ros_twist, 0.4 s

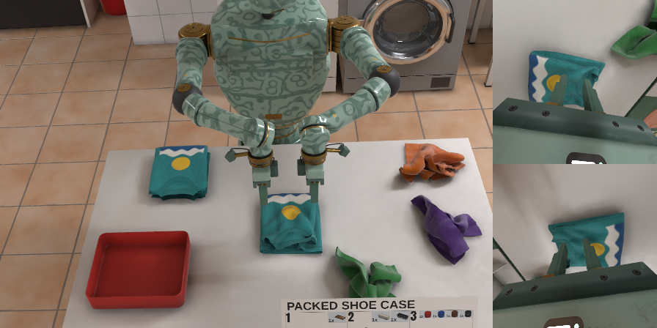R 655 -20 128, 19 1 -98, -98 -2 -19, 29. L 648 120 125, 18 -1 -98, 98 2 18, 29. Base. Camera 1849 70 1455, -70 -8 -71, -3 100 -8

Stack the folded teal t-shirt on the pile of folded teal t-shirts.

right_twist: {linear: {x: -0.020, y: -0.001, z: 0.014}, angular: {x: 0.00, y: 0.07, z: 0.00}}
right_gripper: {position: 0.029}
left_twist: {linear: {x: -0.022, y: 0.003, z: 0.012}, angular: {x: 0.01, y: 0.07, z: 0.00}}
left_gripper: {position: 0.029}
cmd_vel: {linear: {x: 0.000, y: 0.000}, angular: {z: 0.000}}
